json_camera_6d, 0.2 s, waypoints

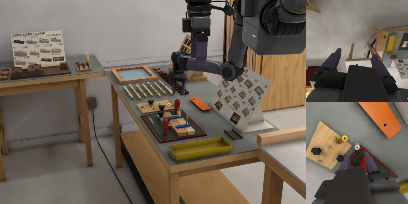R 150 -56 2244, 3 93 36, 93 11 -35, 45. L 131 -126 1109, 2 93 36, -4 -36 93, 94. Base. Camera 883, -2 -93 -36
{"right": {"position": [0.150, -0.056, 2.244], "rotation": [0.366, -0.345, 0.864, 0.930, 0.110, -0.351], "gripper": 0.045}, "left": {"position": [0.131, -0.126, 1.109], "rotation": [-0.999, 0.038, -0.030, -0.042, -0.363, 0.931], "gripper": 0.094}, "base": [0.000, 0.000, 0.000]}

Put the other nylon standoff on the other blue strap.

{"right": {"position": [0.151, -0.037, 2.252], "rotation": [0.216, -0.364, 0.906, 0.976, 0.060, -0.209], "gripper": 0.045}, "left": {"position": [0.131, -0.126, 1.109], "rotation": [-0.999, 0.038, -0.031, -0.042, -0.363, 0.931], "gripper": 0.094}, "base": [0.000, 0.000, 0.000]}
